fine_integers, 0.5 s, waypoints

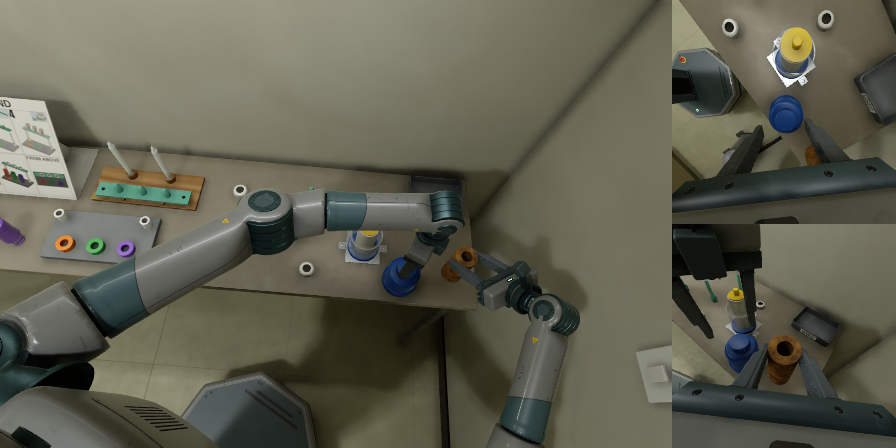R 749 -268 186, 39 66 -65, 86 -51 0, 54. L 679 -156 170, -1 1 -100, 100 4 -1, 76. Base. Camera 256 -139 1076, 40 19 -90, 54 -84 6
74935,-26808,18599,-21947,-12521,-10176,5425,67880,-15619,16958,-21636,-22552,-14,7606,0,0,0

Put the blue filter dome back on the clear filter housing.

74948,-26750,18626,-21945,-12521,-10177,4356,68407,-15937,10321,-21694,-22717,53,7606,13,3,0
